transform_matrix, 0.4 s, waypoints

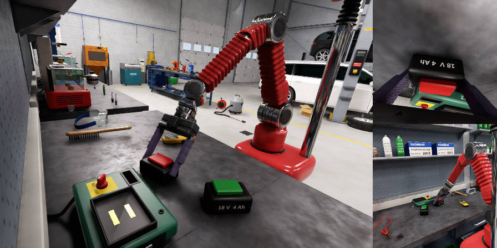R 673 -3 39, 60 17 -78, -27 96 1, 110. Camera 936 452 358, -59 -74 -32, -80 60 7
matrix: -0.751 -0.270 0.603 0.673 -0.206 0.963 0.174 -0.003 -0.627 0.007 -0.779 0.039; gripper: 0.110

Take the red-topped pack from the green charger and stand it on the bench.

matrix: -0.751 -0.270 0.603 0.672 -0.205 0.963 0.175 -0.003 -0.628 0.007 -0.778 0.039; gripper: 0.128
